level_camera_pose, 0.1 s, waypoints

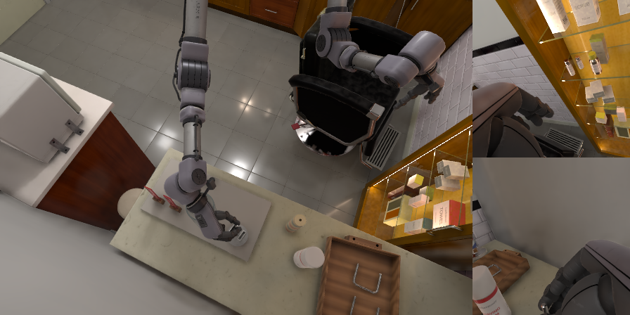R 1 824 122, 74 67 3, 4 0 -100, 2, tips 15 36 124, 21 54 125, 5 53 126, -11 40 66, -27 37 59. L 555 675 481, -1 99 -12, -96 -5 -28, 96, tips 15 12 123, 26 -105 124, 5 -106 125, -16 -106 122, -40 -102 103. Base. Camera 1054, 0 92 40, 100 0 0
R500706280574567503504500400002t500500500i500500500m500500500r500500500l500500500 L639669370499599488404495472096t500500500i500500500m500500500r500500500l500500500 B500500500

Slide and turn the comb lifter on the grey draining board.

R500706281575567502504499400000t501510497i500497499m500496498r500500497l500500497
